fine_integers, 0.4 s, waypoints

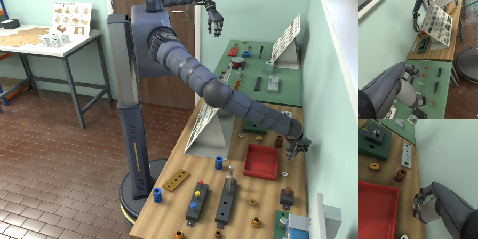R 552 -474 851, 0 0 -100, 79 62 0, 15, tips 15 29 124, 24 58 125, 6 60 125, -10 42 59, -22 40 54. L 418 400 1093, 0 0 -100, -33 94 0, 57, tips 15 -11 124, 24 -82 125, 6 -83 126, -10 -40 66, -21 -40 59. Base. Camera -5 -1329 1672, 9 82 -56, 99 -13 -4
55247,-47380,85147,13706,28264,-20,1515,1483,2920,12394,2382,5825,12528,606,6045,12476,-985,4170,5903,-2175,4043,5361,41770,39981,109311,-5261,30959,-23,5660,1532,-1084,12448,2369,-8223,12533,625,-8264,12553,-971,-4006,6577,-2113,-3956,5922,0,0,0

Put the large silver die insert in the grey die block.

55242,-47022,86202,13468,28390,-14,43,1585,3542,12230,2300,5398,12378,602,5818,12393,-982,4262,5745,-2166,4121,5287,41771,39966,109319,-5260,30959,-22,5640,1525,-1113,12447,2367,-8242,12534,620,-8292,12553,-978,-4018,6537,-2089,-3959,5930,2,0,3
